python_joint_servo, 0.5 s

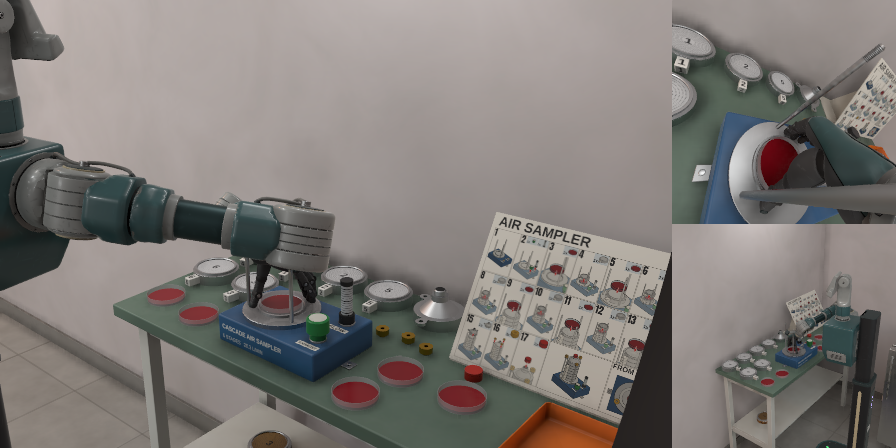R joints 74 64 -95 128 -144 88 -75, 463 -235 88, 0 0 -100, 82 -57 0, 96, tips 15 -10 123, 21 104 125, 4 104 125, -12 104 122, -28 102 103. Torso joints 656. Base. Camera -645 -1106 772, 78 52 -35, 55 -83 -1
arm.servo_j([1.294, 1.119, -1.656, 2.228, -2.509, 1.529, -1.317])
arm.gripper.move(0.096)
arm.move_thumb(0.015, -0.010, 0.123)
arm.move_index(0.021, 0.104, 0.125)
arm.move_middle(0.004, 0.104, 0.125)
arm.move_ring(-0.012, 0.104, 0.122)
arm.move_little(-0.028, 0.102, 0.103)
torso.move(0.656)
base.move(0.000, 0.000, 0.000)

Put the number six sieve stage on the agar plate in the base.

arm.servo_j([1.405, 1.147, -1.564, 2.285, -2.353, 1.628, -1.390])
arm.move_thumb(0.015, -0.011, 0.124)
